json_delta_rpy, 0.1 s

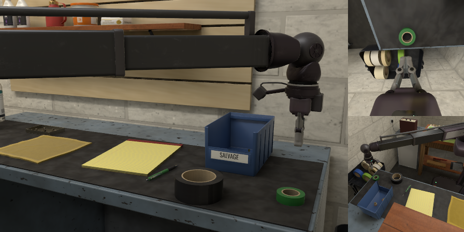R 789 678 144, 0 0 -100, 0 100 0, 0. Camera 877 -111 359, -44 88 -21, 90 45 0

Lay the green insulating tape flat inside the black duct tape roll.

{"arm": {"position": {"x": 0.1, "y": 0.0, "z": -10.0}}}
